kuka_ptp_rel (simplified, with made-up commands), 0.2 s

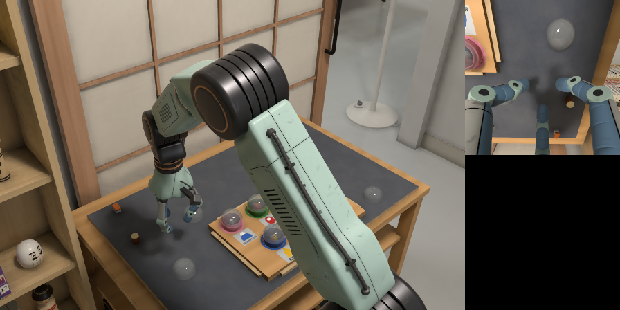R joints 92 32 101 15 48 -73, -35 -509 103, 0 0 -100, 87 -49 0, 42, tips 0 -28 146, 25 14 147, -26 15 147. Torso joints 160. Base. Camera 386 196 861, -52 -62 -58, -76 64 0

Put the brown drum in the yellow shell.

PTP_REL {A1 -3.18, A2 3.71, A3 -7.71, A4 -0.56, A5 3.00, A6 4.79}
GRIP(32.9)
SET_thumb({thumb_x 0.0, thumb_y 7.5, thumb_z 0.0})
SET_index({index_x -6.9, index_y -3.8, index_z 0.8})
SET_middle({middle_x 6.9, middle_y -3.8, middle_z 0.6})
